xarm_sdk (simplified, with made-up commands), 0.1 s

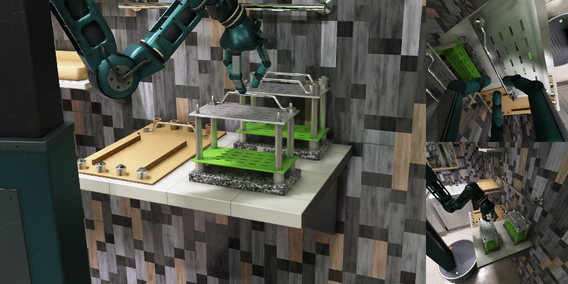R 365 -353 222, 21 -3 -98, -33 94 -10, 26, tips 0 -22 152, 18 10 152, -18 11 153. Base. Camera -945 -521 525, 93 18 -32, 18 -98 -3
arm.set_servo_cartesian([364.9, -353.2, 221.9, -173.9, 10.6, -159.4])
arm.set_gripper_position(149)
arm.move_thumb(0.0, -21.6, 152.4)
arm.move_index(18.1, 10.5, 152.2)
arm.move_middle(-18.4, 10.6, 152.8)
base.move(0.0, 0.0, 0.0)

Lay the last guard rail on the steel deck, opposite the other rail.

arm.set_servo_cartesian([379.9, -310.7, 230.3, -174.0, 10.6, -159.9])
arm.move_thumb(0.0, -21.7, 152.4)
arm.move_index(18.2, 10.6, 152.1)
arm.move_middle(-18.5, 10.8, 152.7)
